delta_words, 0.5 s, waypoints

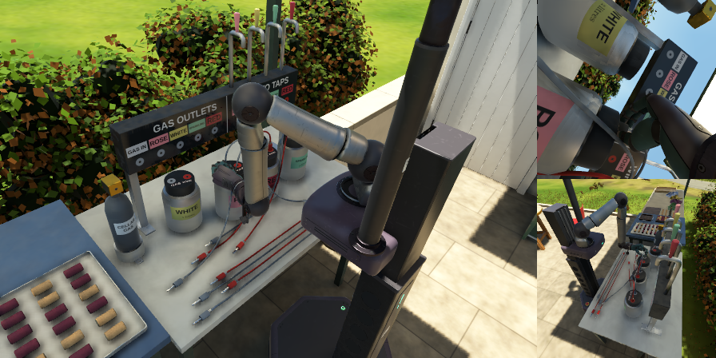R -111 766 1023, 0 8 100, -99 -12 1, 10, tips 13 35 124, 23 60 126, 5 59 125, -10 43 56, -22 41 51. Base. Camera 993, 3 62 78, 100 -5 0

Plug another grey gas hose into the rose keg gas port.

R right 1 down 7 near 1 tipnear 1 close 10t505527489i497483494m500487494r500500500l501499501 B500500500
